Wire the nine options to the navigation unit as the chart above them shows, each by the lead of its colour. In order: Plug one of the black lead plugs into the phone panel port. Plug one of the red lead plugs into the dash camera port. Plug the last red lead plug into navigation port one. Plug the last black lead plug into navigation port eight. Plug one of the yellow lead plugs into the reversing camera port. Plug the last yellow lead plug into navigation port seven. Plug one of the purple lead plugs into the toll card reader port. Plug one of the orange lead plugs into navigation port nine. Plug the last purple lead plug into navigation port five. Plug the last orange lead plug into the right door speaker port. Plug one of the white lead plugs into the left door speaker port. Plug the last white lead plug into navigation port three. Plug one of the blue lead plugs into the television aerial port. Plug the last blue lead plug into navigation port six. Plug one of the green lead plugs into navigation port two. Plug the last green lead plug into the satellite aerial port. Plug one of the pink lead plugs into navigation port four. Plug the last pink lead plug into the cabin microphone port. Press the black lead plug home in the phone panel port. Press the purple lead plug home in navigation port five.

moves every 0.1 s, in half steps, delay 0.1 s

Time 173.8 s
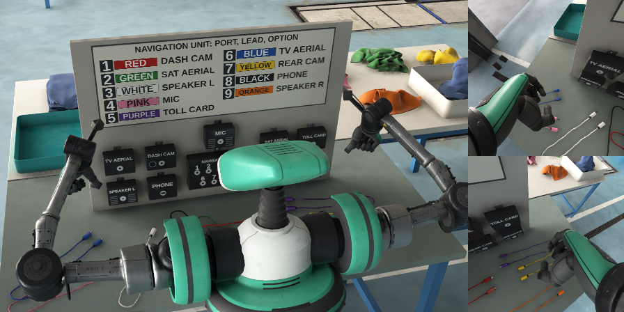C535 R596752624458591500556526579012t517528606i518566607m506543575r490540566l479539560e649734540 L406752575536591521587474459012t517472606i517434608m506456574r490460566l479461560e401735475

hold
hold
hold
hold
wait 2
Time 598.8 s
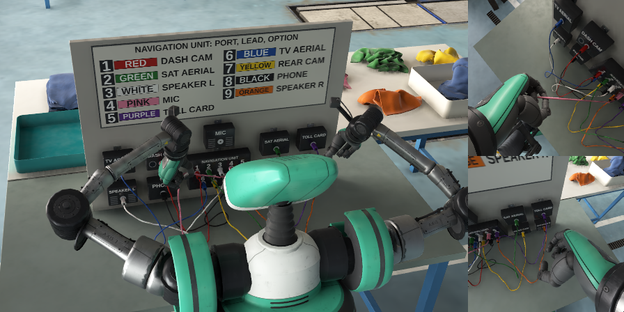C535 R573744604445584497534525591012t517528606i518566608m506543575r490540566l479539559e651730532 L473746579556578528582442496000t517457607i519449608m507455563r490457556l478458551e412718505

hold
hold
L500498498
hold
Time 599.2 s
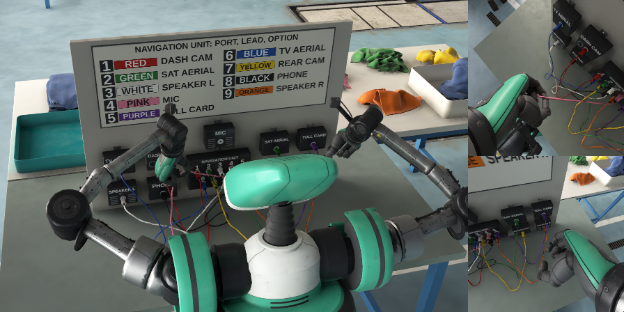C535 R573744604445584497534526591012t517528606i518566608m506543575r490540566l479539559e651730532 L472746580556578527582442496000t517457607i519449608m507455563r490457556l478458551e412718505

hold
hold
hold
hold
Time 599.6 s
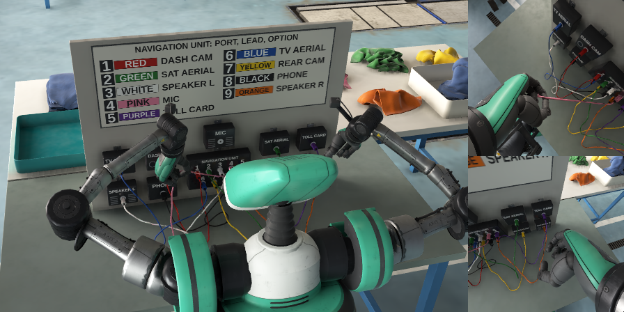C535 R573744604445584497534526591012t517528606i518566608m506543575r490540566l479539559e651730532 L472746580556578528582442496000t517457607i519449608m507455563r490457556l478458551e412718505

hold
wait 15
L519506499
L539514500500498500500
L552518499500496500500
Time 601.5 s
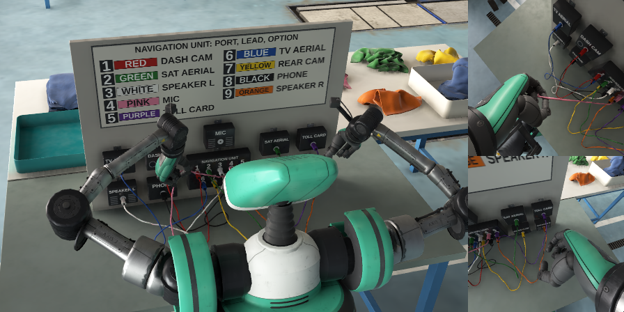C535 R572744604445584497534525591012t517528606i518566608m506543575r490540566l479539559e651730532 L473746580556578528582442496000t517457607i519449608m507455563r490457556l478458551e412718505

L554520499500494500500
L553522501
L553524501502496500500
L551526501501496502500
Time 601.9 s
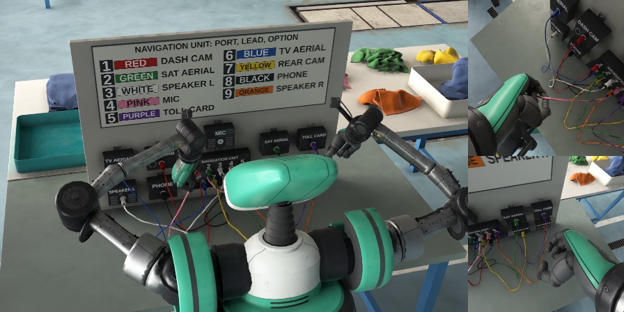C535 R573744604445584497534525591012t517528606i518566608m506543575r490540566l479539559e651730532 L484751580555578529582443499000t517457607i519449608m507455563r490457556l478458551e416717512

L549528500500496502500
L549532500500496502500e527492532
L551538501500494502500
L549542502500494502500
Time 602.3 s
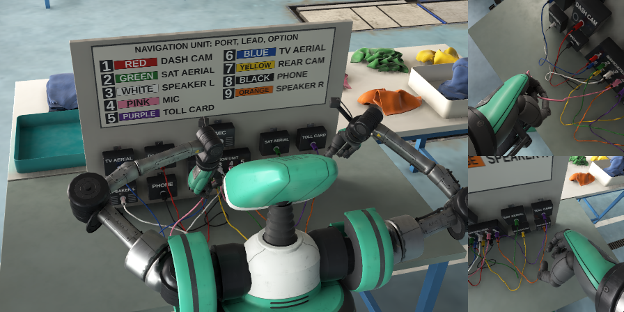C535 R573744604445584497534525591012t517528606i518566608m506543575r490540566l479539559e651731532 L495757581553579531583444501000t517457607i519449608m507455563r490457556l478458551e421716519

L547544502497496503500
L545548503497496503500
L545548503499496504500
L543550503499496506500
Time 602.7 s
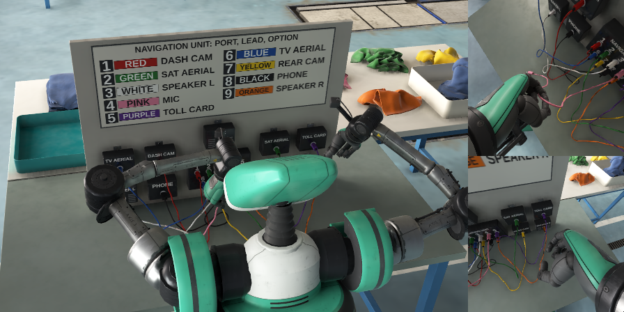C535 R573744604445584497534525591012t517528606i518566608m506543575r490540566l479539559e651731532 L505767581550581532584446505000t517457607i519449608m507455563r490457556l478458551e429717528

L543550501499496506500
L539552500498494508500
L538552497497494512500
L532552496497494514500
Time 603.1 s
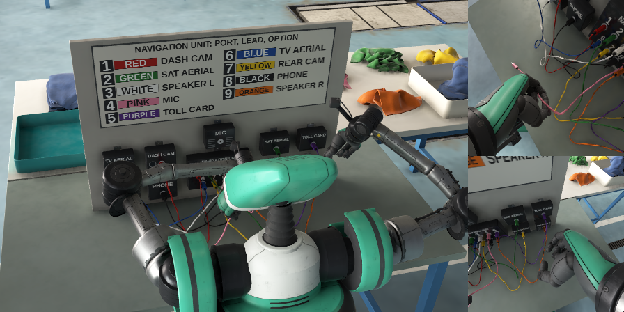C535 R573744604445584497534525591012t517528606i518566608m506543575r490540566l479539559e651731532 L514778582545583532586450509000t517457607i519449608m507455563r490457556l478458551e438720535

L529550493496494516500
L525550492494494517500
L523550491493494519500
L519550490493494521500
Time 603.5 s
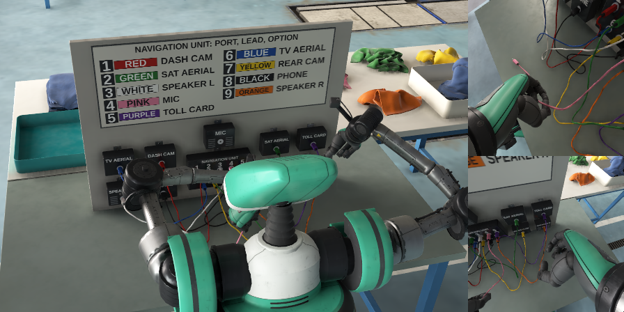C535 R573744604445584497534525591012t517528606i518566608m506543575r490540566l479539559e651731532 L520789580534589531591461515000t517457607i519449608m507455563r490457556l478458551e450723542

L519552488492494523500
L519554488492494523500
L519552490492494523500
L517548492493494521500e555548512
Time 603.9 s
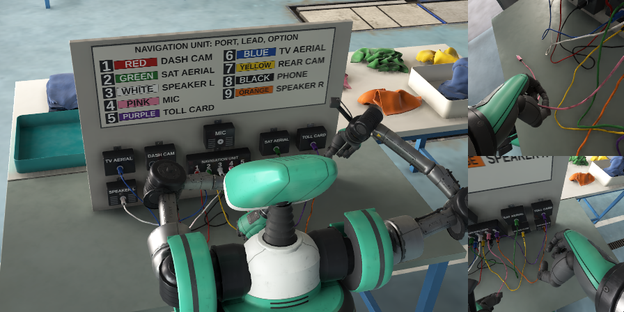C535 R573744604445584497534525591012t517528606i518566608m506543575r490540566l479539559e651731532 L523800578518595527595477521000t517457607i519449608m507455563r490457556l478458551e463727547

L515542491494494517500t505480484e544558507
L508526494496496509500t503488492i503511490m500500502r500501502l500501501e524538502
Lt501505497i500494497m500501507r500501503l501501503e508512500
Lt500515499i498482499m500501506r500502508l501503506
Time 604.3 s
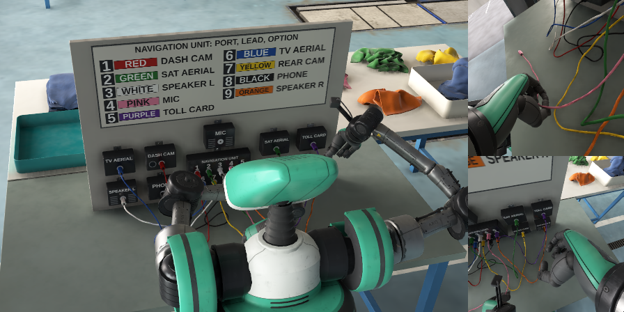C535 R573744604445584497534526591012t517528606i518566608m506543575r490540566l479539559e651730532 L526809577505597522596489525000t517458607i519449608m507455563r490457556l478458551e472736549

Lt500517500i498482501m500501508r500501505l501502507
Lt500516503
Lt500510501m500500504r500500502l500500502
Lt500507500l500500501
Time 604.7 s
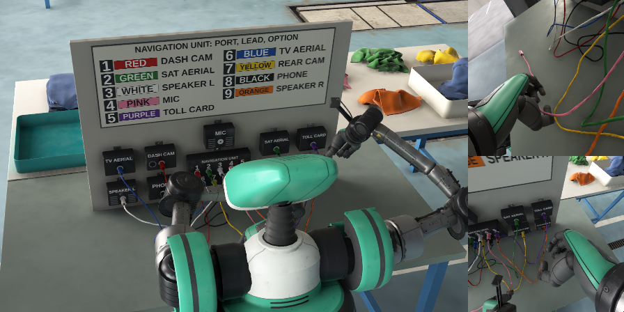C535 R573744604445584497534526591012t517528606i518566608m506543575r490540566l479539559e651730532 L525809577505597522596489525015t517474606i517431608m507457573r490459563l479461558e472737549

L500496498r500500502
L500476500r500500502e494502500
L500456500t501500500e490504499
L500448500t500499500r500501501e490496499
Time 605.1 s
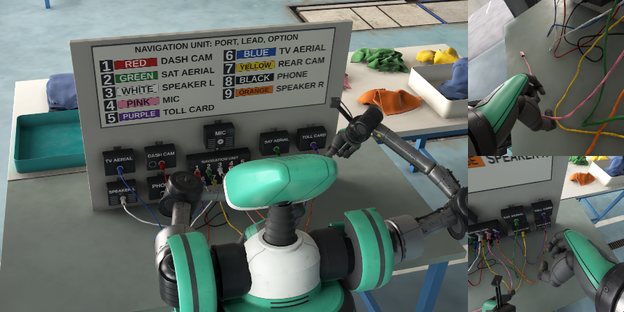C535 R573744604445584497534526591012t517528606i518566608m506543575r490540566l479539559e651730532 L526807577505597522596489525022t517481606i517430608m507456574r490459565l478461559e472737549

L500452500t500498500
L500470500t500498500
Lt500498500
Lt500498500
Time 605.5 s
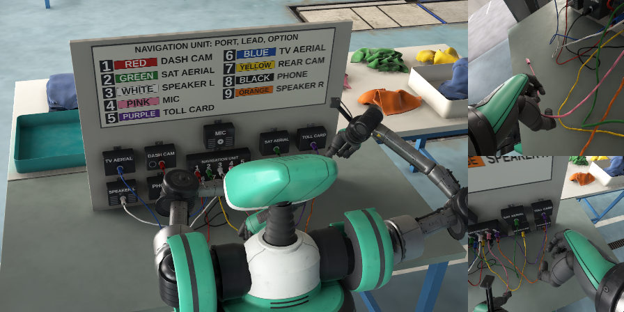C535 R573744604445584497534526591012t517528606i518566608m506543575r490540566l479539559e651730532 L526798577505597522596489525020t517479606i517430608m507456574r490460566l478461559e470735549

hold
hold
hold
hold
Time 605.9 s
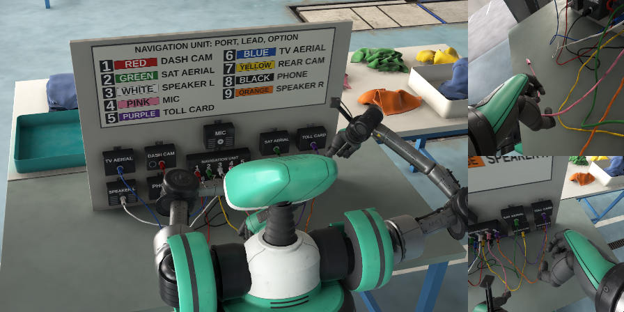C535 R573744604445584497534526591012t517528606i518566608m506543575r490540566l479539559e651730532 L526798577505597522596489525019t517477606i517430608m507456574r490460566l478461559e470735549

hold
hold
hold
hold
